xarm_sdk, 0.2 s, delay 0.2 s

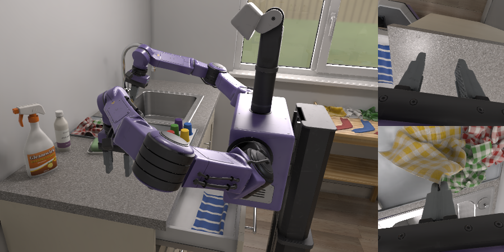R 613 -352 1090, 26 0 -96, 96 3 26, 2. L 441 193 1063, 0 0 -100, 100 -2 0, 50. Base. Camera 97 902 1555, 17 -90 -41, -98 -21 4
right.set_servo_cartesian([613.0, -351.9, 1089.9, 164.6, 0.4, 91.8])
right.set_gripper_position(17)
left.set_servo_cartesian([440.9, 193.4, 1062.7, 179.8, 0.1, 89.0])
left.set_gripper_position(454)
base.move(0.0, 0.0, 0.0)

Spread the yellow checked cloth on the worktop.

right.set_servo_cartesian([610.5, -332.6, 1166.4, 153.4, 0.1, 89.7])
right.set_gripper_position(51)
left.set_servo_cartesian([440.9, 193.5, 1062.7, 179.7, 0.1, 89.0])
base.move(-0.2, 0.0, 0.0)
